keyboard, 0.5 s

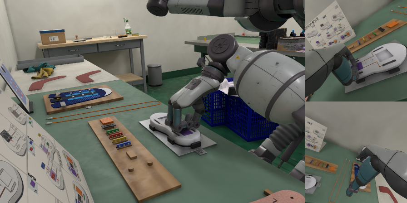R -92 -90 955, 0 100 -1, -97 -1 -25, 119, tips 21 -14 152, 30 130 154, 6 130 155. L 72 322 663, -6 100 0, 86 6 51, 0, tips 24 -49 131, 28 -66 133, 9 -55 93. Camera 351, -2 32 95, 100 7 0

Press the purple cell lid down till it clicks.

R> a4 s2 L> a1 thumb 2 -5 -5 index 1 5 -5 middle 0 0 -2
